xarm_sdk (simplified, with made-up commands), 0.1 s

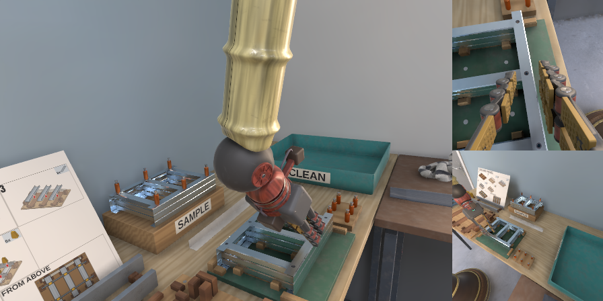R 326 -410 89, -32 -60 -73, -88 48 -1, 29. Base. Camera 341 145 431, 23 -93 -30, -97 -22 -7
arm.set_servo_cartesian([326.0, -409.8, 89.3, -179.4, -43.1, -118.8])
arm.set_gripper_position(188)
base.move(0.0, 0.0, 0.0)

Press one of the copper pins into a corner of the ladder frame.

arm.set_servo_cartesian([318.2, -439.3, 89.1, -179.7, -37.0, -126.2])
arm.set_gripper_position(178)
